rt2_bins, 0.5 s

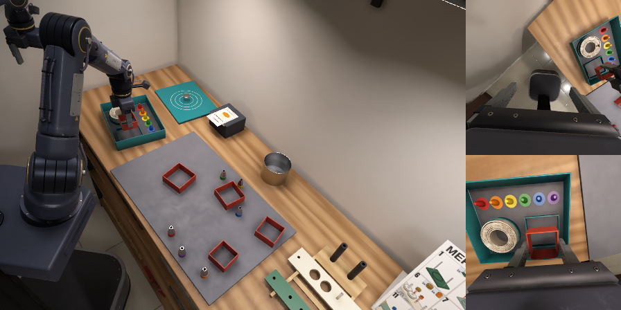R 478 -222 955, -1 0 -100, -81 -58 1, 58. L 472 58 1154, 0 0 -100, 0 -100 0, 110. Base. Camera -399 -638 1791, 68 -1 -73, 11 -99 12

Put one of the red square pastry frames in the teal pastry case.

0 129 128 121 128 128 126 130 128 128 128 128 128 128 0 128 128 128
